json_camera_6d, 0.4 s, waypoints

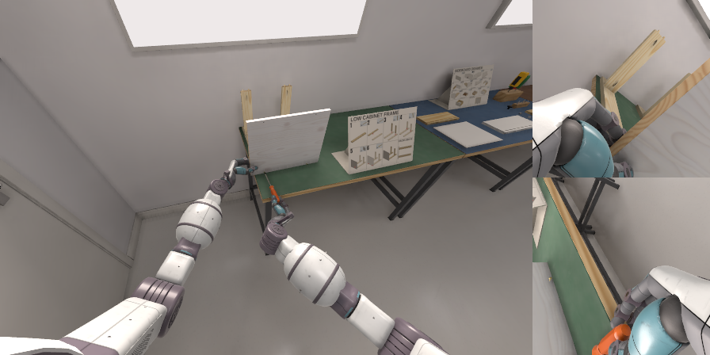R 47 107 904, -29 -67 68, 60 43 68, 12, tips 22 42 153, 34 77 154, 9 73 153. L -67 -60 998, 88 -13 46, 42 65 -63, 12, tips 22 -43 152, 34 -74 155, 9 -75 154. Base. Head 2 46. Camera 1536, 0 -70 -72
{"right": {"position": [0.047, 0.107, 0.904], "rotation": [0.747, -0.603, -0.279, 0.599, 0.430, 0.676], "gripper": 0.012, "thumb": [0.022, 0.042, 0.153], "index": [0.034, 0.077, 0.154], "middle": [0.009, 0.073, 0.153]}, "left": {"position": [-0.067, -0.060, 0.998], "rotation": [0.218, -0.745, -0.630, 0.420, 0.654, -0.629], "gripper": 0.012, "thumb": [0.022, -0.043, 0.152], "index": [0.034, -0.074, 0.155], "middle": [0.009, -0.075, 0.154]}, "base": [0.000, 0.000, 0.000], "head": [0.036, 0.802]}

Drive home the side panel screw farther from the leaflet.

{"right": {"position": [0.045, 0.108, 0.906], "rotation": [0.594, -0.689, -0.416, 0.750, 0.286, 0.597], "gripper": 0.000, "thumb": [0.032, 0.070, 0.142], "index": [0.030, 0.057, 0.147], "middle": [0.008, 0.063, 0.148]}, "left": {"position": [-0.065, -0.059, 0.997], "rotation": [0.217, -0.746, -0.630, 0.415, 0.655, -0.632], "gripper": 0.000, "thumb": [0.026, -0.067, 0.143], "index": [0.031, -0.058, 0.148], "middle": [0.008, -0.059, 0.146]}, "base": [0.000, 0.000, 0.000], "head": [0.037, 0.802]}
